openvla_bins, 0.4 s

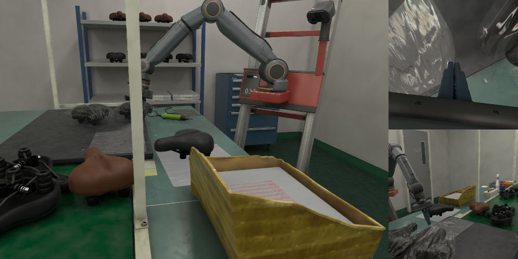R -290 -47 1391, -16 98 6, 47 2 88, 2. Camera 423, 1 -96 -27

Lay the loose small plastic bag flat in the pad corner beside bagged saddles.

133 146 144 129 135 123 0
